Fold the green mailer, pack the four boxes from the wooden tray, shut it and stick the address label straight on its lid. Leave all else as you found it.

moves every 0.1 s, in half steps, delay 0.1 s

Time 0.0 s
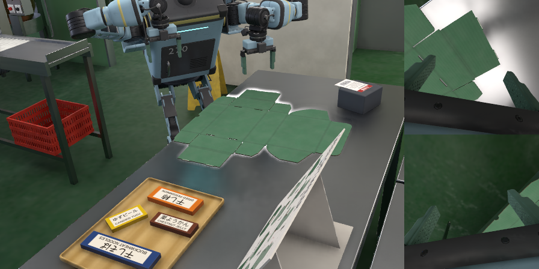C529 R451633653500600500595501532110e374590649 L542650650500600500595500531110e591606709

hold
R500494500e503512492 L500494500e502514497
R500478500e509524484 L500478500e496530492
R500462500e515522481 L500462500e491528489
R498454499497500500500e519514484 L500452500498500499500e486520488
R498452499e519506487 L500452500e484514489
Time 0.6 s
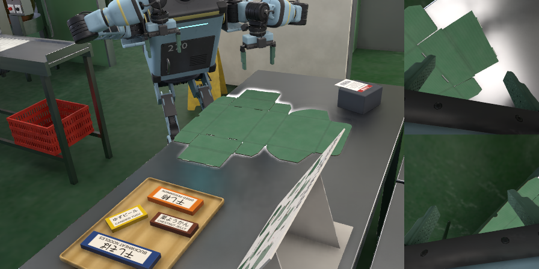C529 R451626653500600500595500532110e376594647 L541644650500600499595500531110e590611708

R500460500e519502491 L500460500e482510490
R500476500502500501500e515506493 L502476501503500500500e483514493
Re512514494 L500494500e486518495
hold
R500502500 L500504500
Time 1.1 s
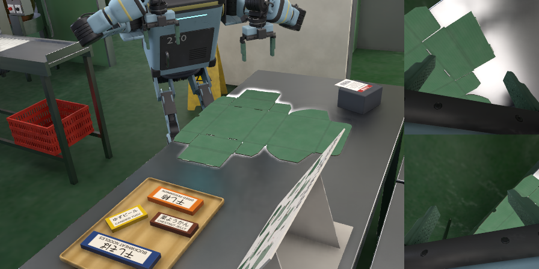C529 R451619653500600500595500532110e380596644 L541637650500600500595500531110e586614705

R500500500
L500498500
hold
B501498502
B501495504
B502493507
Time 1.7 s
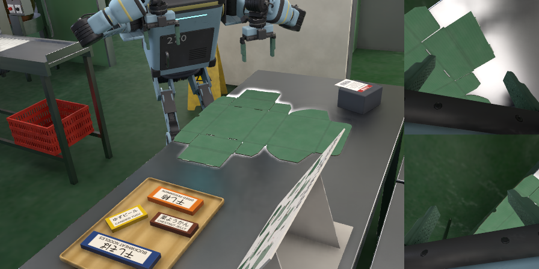C529 R451619652500600499595501532110e380596644 L542637650500600500595500531110e585615705

B503490510
B504487512
B505484515
B506482517
B507479519
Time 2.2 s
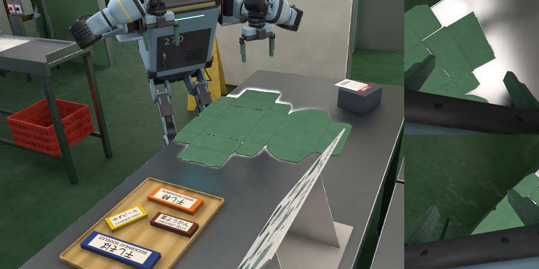C529 R450619649500600499593501536110e380596637 L541637650500600500594500535110e582615707

B507477522
B508474524
B509472526
B509471528
B510469529
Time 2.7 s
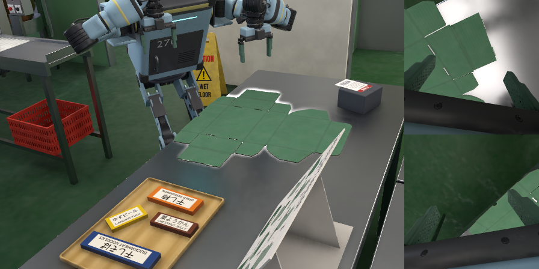C529 R448619640500600499590501544110e379596622 L539637649500600500591500542110e575615709

B511467531
B511466532
B511465534
B512463535
B513462536
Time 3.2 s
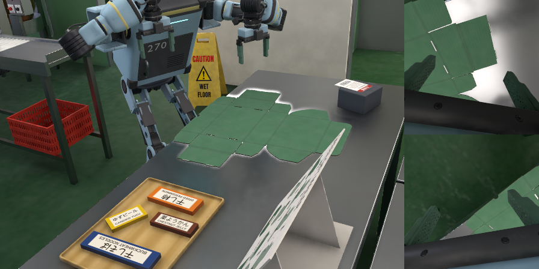C529 R448619628500600499584501554110e381596602 L537637647500600500585500553110e566615712

B513461536
B513461537
B513461537
B513461537
B513461537
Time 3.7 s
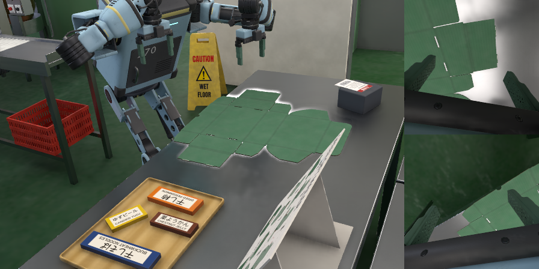C529 R449619614500600499576501565110e387596579 L534637645500600500577500564110e554615713

B513461537
B513461537
B513461536
B512463535
B512464534
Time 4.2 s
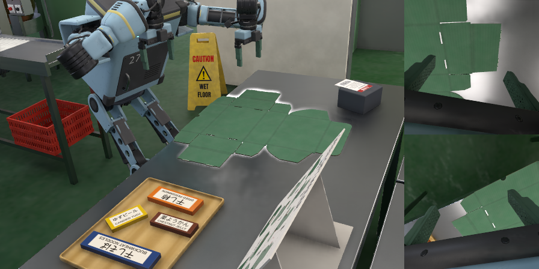C529 R452619599500600499566501575110e395596557 L532637642500600500567500574110e542615713

B511465533
B511466532
B510468530
B510470529
B509472527
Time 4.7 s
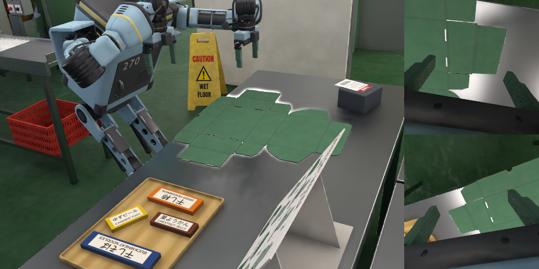C529 R456619587500600499556501583110e405596538 L530637640500600500557500582110e532615711

B508474525
B508476522
B507479520
B506481518
B505483516
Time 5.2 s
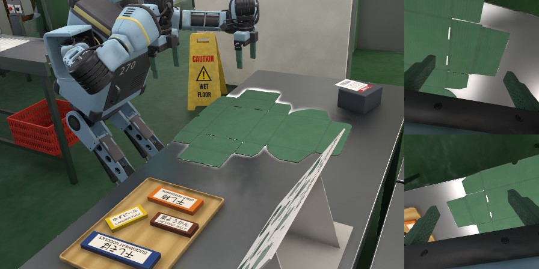C529 R460619579500600499549501587110e414596525 L529637638500600500550500587110e525615709

B504486513
B503489511
B503491508
B502494505
B501497503
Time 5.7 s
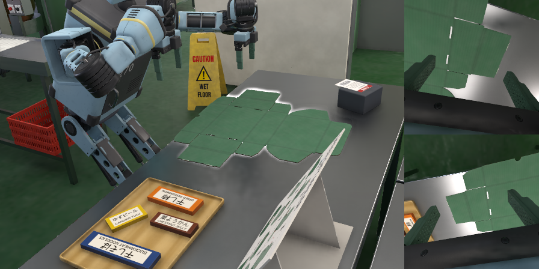C529 R463619575500600499544501590110e419596519 L529637637500600500545500589110e521615708

hold
hold
hold
hold
R509538491503500500487e478500490 L470512511497500500487e499496526
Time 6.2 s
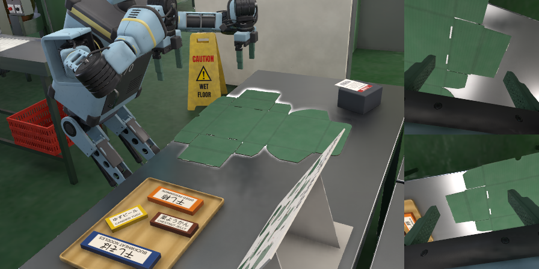C529 R463619575500600499544501590110e420596518 L529637637500600500545500589110e520615708

R516578484507502497474e458504480 L440526524493500503474e498490552
R517592480507502497500e460524480 L426532529495502504500e496486561
R517590480507502497486e473542486 L427536527495502504490e494486554
R517590483505502496500e478548490 L441544522495500504500e492502546
R514588488505502496500e481546492 L455554520495500504500
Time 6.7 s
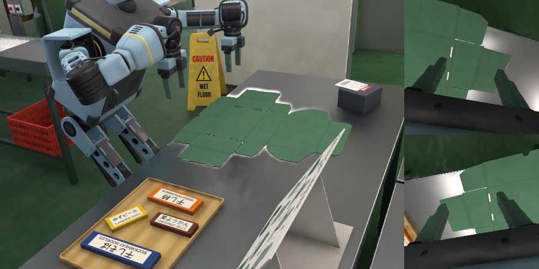C529 R467638571501600504545496589077e412601515 L515644643499600496546504589076e520612719

R507580493e486540495 L472562512498500503500
R503574495e490532498 L487564505
R502572497e492534501 L496564502
R500570500e494532501 L497562500
R500542500e497516500 L500538500
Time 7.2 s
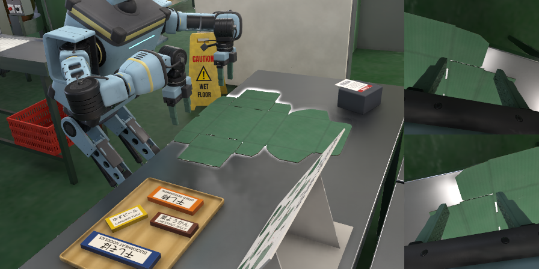C529 R469660569503600506546493589077e409612514 L508660645497600494545507589076e517620725

R500514500e497510500
R500498500e499502502 L500498500
hold
hold
hold
